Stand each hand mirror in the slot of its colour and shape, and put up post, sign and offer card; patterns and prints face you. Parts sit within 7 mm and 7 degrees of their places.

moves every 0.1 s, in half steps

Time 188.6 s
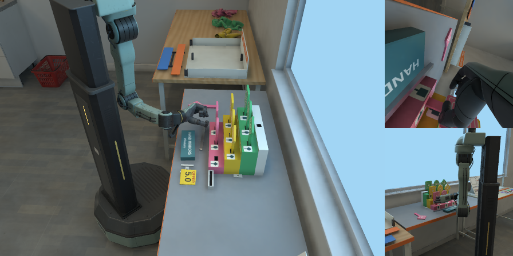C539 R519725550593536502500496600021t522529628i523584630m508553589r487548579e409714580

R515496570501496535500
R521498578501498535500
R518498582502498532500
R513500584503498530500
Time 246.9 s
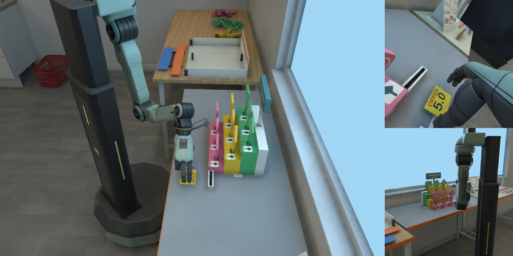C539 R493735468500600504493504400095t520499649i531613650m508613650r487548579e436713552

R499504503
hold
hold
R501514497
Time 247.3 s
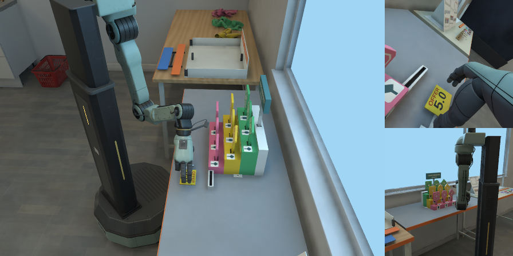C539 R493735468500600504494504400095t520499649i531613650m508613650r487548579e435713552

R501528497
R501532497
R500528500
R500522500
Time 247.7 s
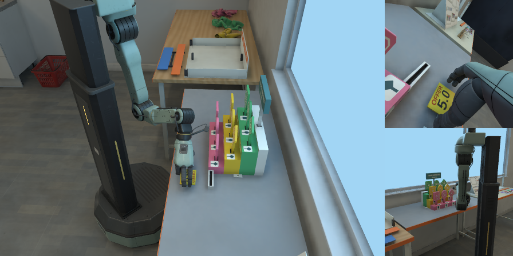C539 R493742468500600504494504400095t520499649i531613650m508613650r487548579e434713554

R500516500
hold
hold
Rt500502500i500498500m500498500
Rt500505500i500495500m500494500
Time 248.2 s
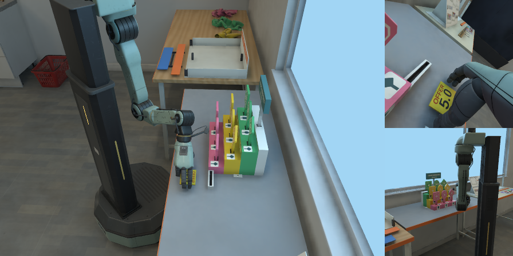C539 R493744468500600504494504400095t520499649i531613650m509613650r487548579e433713554

Rt500508500i500492500m500491500
Rt499510500i500490500m500489500
Rt499511500i500489500m500489500
Rt500511500i500489500m500494500
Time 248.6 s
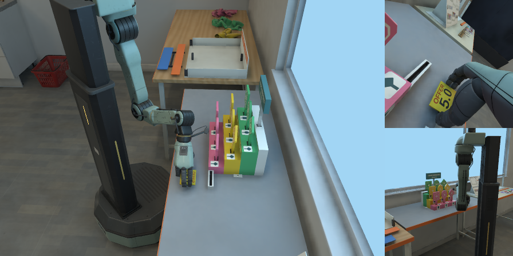C539 R493744468500600504494504400074t519509649i531602650m508602650r487548579e433713554

Rt500499500i499500500m499500500
R500502500t500502500i499501500m500499500
Rt500505500i499500500m500497500r500500497
Rt500508500r500500496
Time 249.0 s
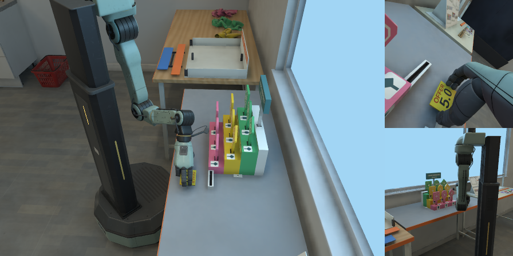C539 R493743468500600504494504400070t519510649i530600650m508600650r487548579e433713554

Rt501511500i500495500m500494500
Ri500495500r500500497
Rm500493499r500500497
Rt500510499m500492499r500500497
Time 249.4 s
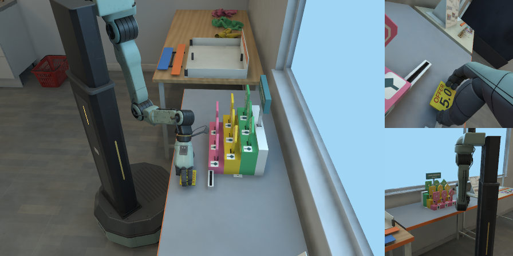C539 R493743468500600504494504400068t520512649i530597650m508600650r487548574e433713554

Rr500501497
R500502500500500500500t500511499r500501497
R500496504494500501500
R500488509487500501500r500501497
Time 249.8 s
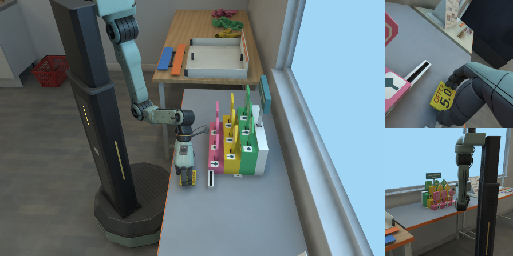C539 R493743468500600502494502400067t519512649i530597650m508600650r487549570e433714555

R500482509483500501500
R499482512483500501500
R497490521t501510500r500502499
R496498530
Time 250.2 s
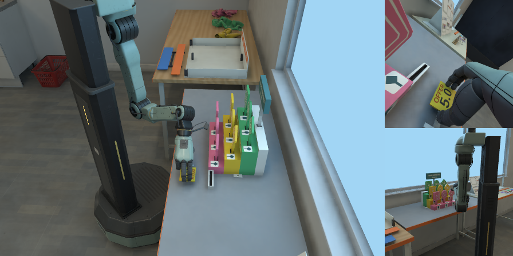C539 R492740471499600491494491401067t519512649i530597650m508600650r487551568e429715560

R495502537
R495500537
R495500537
R495500533
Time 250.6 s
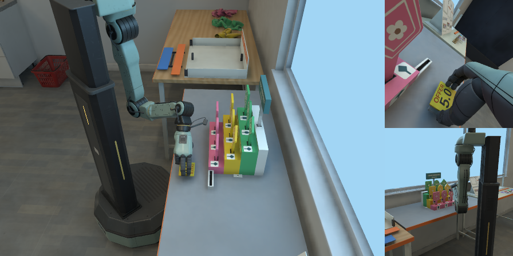C539 R491740479499600491494491401067t519512649i530597650m508600650r487552568e425715564

R497510521
R499516507t501508500i500498500m500494499
R500512500t500503500i500499500m500498500
Rt500499500i500501500m500501500
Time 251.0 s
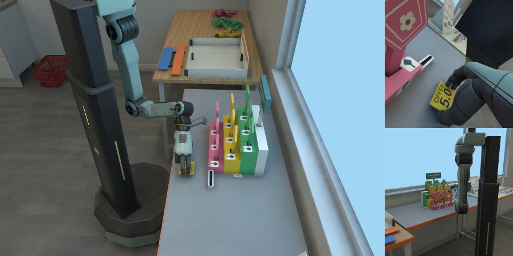C539 R491742482499600491494491401068t519512649i530597650m508600650r487552568e423715566

hold
Rt500499500i500501500m500501500
Rt500499500i500502500m500501500
Rt500497500i500504500m500503500
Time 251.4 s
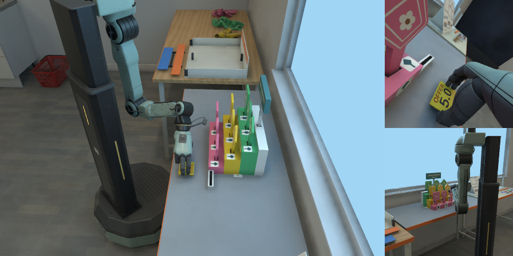C539 R491742482499600491494491401070t519511649i530598650m508602650r487552568e423715566

Rt500493500i500508500m500507500r500498503
Rt500491500i500511500m500509500r500499506
Rt500490500i500512500m500510500r500499506
Rr500499507
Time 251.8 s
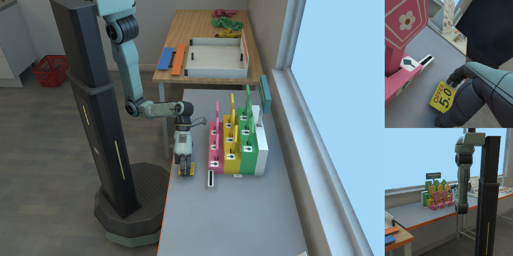C539 R491742482499600491494491401089t519502649i531610650m508611650r487551573e423715566

Rr500498505
R502498499r500498505
R508492498504500500500
R516486497509500500500
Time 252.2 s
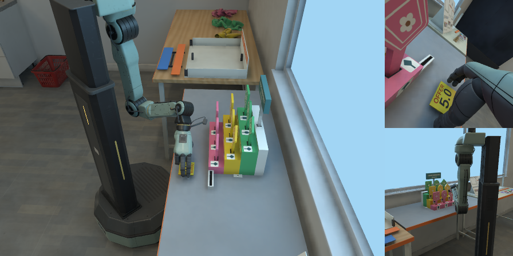C539 R491742482499600492494492400097t519498649i531614650m508614650r487548579e424715565

R519484493511500499500
R517486494511500499500
R510490498508500498500
hold
